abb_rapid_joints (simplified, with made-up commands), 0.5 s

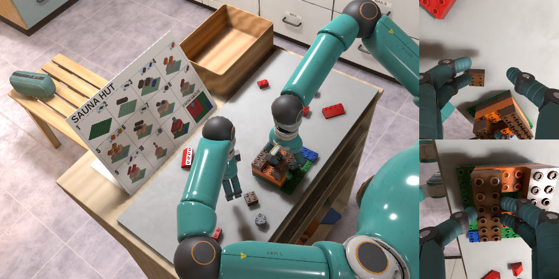R joints 144 41 -94 108 115 -76 90, 394 27 948, 3 -3 -100, 100 4 3, 25, tips 0 -22 145, 12 20 146, -12 21 146. L joints 128 73 -85 110 -71 88 32, 474 180 960, 0 0 -100, 85 -53 0, 43, tips 0 31 145, 12 -29 146, -12 -30 147. Torso joints 384. Base. Camera 46 583 1951, 45 -40 -80, -77 -63 -13
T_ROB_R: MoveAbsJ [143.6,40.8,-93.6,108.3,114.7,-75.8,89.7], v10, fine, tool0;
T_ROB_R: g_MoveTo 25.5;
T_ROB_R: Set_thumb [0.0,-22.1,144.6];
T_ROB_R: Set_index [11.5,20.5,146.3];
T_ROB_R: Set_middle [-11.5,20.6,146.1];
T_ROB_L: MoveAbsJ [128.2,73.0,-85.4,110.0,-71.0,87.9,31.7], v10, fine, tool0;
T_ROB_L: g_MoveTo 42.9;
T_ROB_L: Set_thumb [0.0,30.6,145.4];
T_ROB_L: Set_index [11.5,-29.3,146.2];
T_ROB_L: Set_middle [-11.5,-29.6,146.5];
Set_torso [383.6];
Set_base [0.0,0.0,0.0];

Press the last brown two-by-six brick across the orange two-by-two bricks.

T_ROB_R: MoveAbsJ [143.0,40.4,-94.1,108.8,113.8,-74.9,90.8], v20, fine, tool0;
T_ROB_R: g_MoveTo 10.5;
T_ROB_R: Set_thumb [0.0,2.5,133.7];
T_ROB_R: Set_index [11.5,1.5,139.3];
T_ROB_R: Set_middle [-11.5,1.9,139.2];
T_ROB_L: Set_thumb [0.0,30.2,145.5];
T_ROB_L: Set_index [11.5,-28.9,146.3];
T_ROB_L: Set_middle [-11.5,-28.9,146.4];
Set_base [-0.1,0.1,0.0];
